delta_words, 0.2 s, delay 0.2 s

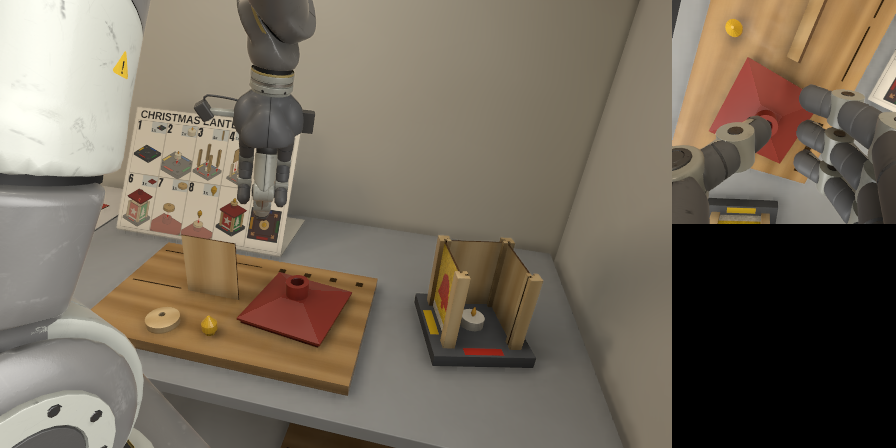R -103 301 648, -11 99 8, -11 -9 99, 20, tips 0 -23 176, 30 20 178, 0 21 179, -30 20 178. Camera 537, 2 46 89, 100 -5 0

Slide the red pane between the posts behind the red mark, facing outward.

R left 78 down 22 away 23 tipaway 1 cw 16 tipleft 2 open 1t500500500i500500500m500500500r500500500
